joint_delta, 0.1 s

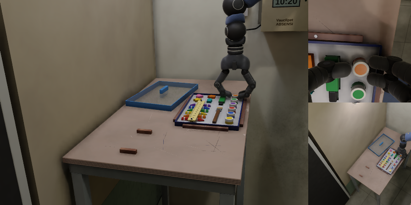R joints 87 79 -122 102 -57 -7 -68, 532 -652 21, -2 1 -100, -100 1 2, 25, tips 0 -25 159, 15 23 160, -15 23 161. Torso joints 894. Base. Camera 464 622 437, 29 -90 -32, -96 -29 -5

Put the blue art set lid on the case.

R509508508508483501501498t500501500i500499500m500499500 B500500500
